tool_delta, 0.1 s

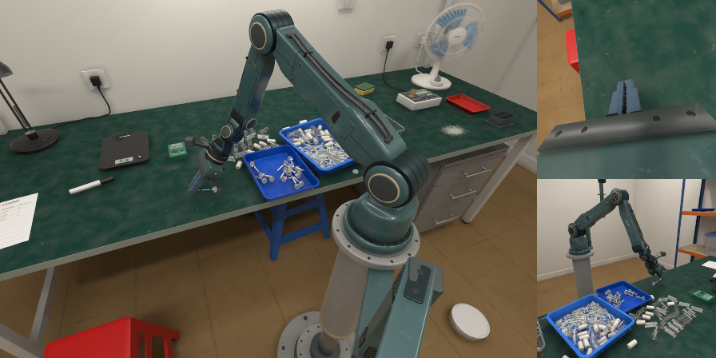R -236 583 622, -60 77 -22, -33 1 94, 3. Camera 624, 0 66 75, 100 0 0

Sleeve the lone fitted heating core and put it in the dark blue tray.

R496501496500494500497
